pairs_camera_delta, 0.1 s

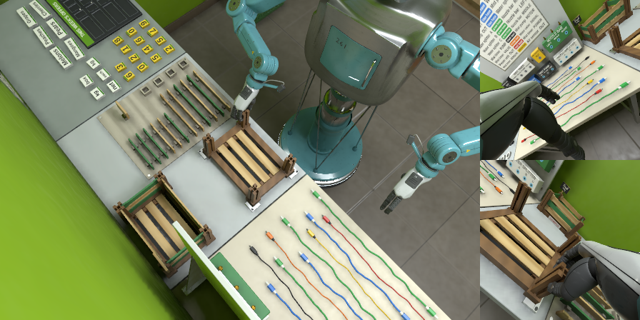R 13 -170 1553, -3 41 91, -73 61 -30, 22, tips 15 28 124, 24 65 125, 7 65 125. L 488 109 1316, 0 38 92, 64 -71 29, 96, tips 15 12 123, 21 -106 124, 4 -106 125. Base. Camera 1476, 0 -38 -92

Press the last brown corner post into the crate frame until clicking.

R: position x=+0 y=+1 z=+1 rotation rx=-0.1 ry=+0.0 rz=-0.1 grip=-13 thumb thumb_x=+1 thumb_y=+3 thumb_z=-1 index index_x=-1 index_y=-1 index_z=-1 middle middle_x=+0 middle_y=-1 middle_z=-1 | L: position x=+0 y=+0 z=+0 | base forward=+0 left=+0 turn_left=+0.0
